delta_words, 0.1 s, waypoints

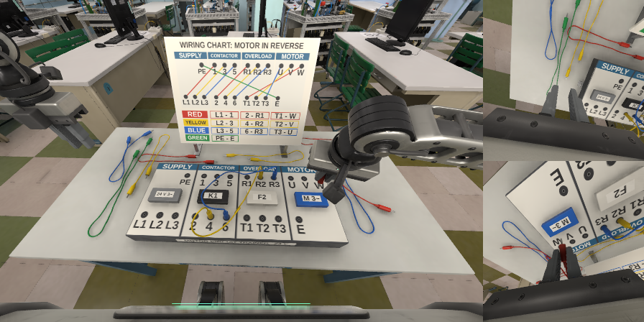R 205 334 230, 12 96 27, -95 2 32, 12. L -400 280 295, -1 100 0, 100 1 0, 21. Base. Head 0 50. Camera 494, 0 77 64, 100 0 0

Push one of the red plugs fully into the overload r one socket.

R left 80 away 10 tipaway 11 cw 1 tipright 3 close 6 L right 0 tipaway 0 B501500500 E499500
